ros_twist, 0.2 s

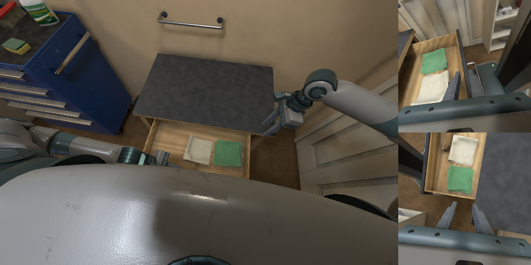R 436 -239 893, -9 18 -98, 100 -1 -9, 46. L 205 91 769, -2 -75 -66, -99 9 -7, 25. Base. Camera 113 9 1472, 41 6 -91, 15 -99 0

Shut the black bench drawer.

right_twist: {linear: {x: 0.045, y: -0.116, z: 0.035}, angular: {x: 0.01, y: -0.18, z: 0.00}}
right_gripper: {position: 0.049}
left_twist: {linear: {x: -0.107, y: -0.029, z: -0.061}, angular: {x: 0.07, y: -0.22, z: 0.23}}
left_gripper: {position: 0.025}
cmd_vel: {linear: {x: 0.000, y: 0.000}, angular: {z: 0.00}}
